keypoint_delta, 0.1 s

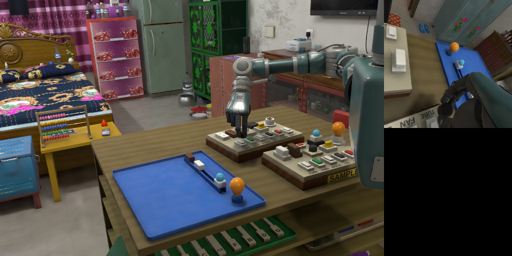R 151 427 1143, -1 100 -1, -30 -1 -96, 18, tips 15 30 124, 23 62 125, 6 64 125, -10 42 57, -22 42 51. Base. Camera 528, -2 33 94, 100 6 0

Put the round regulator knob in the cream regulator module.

R514497553500499486502500517t500509497i500495498m500494498r500502499l501499500 B500500500
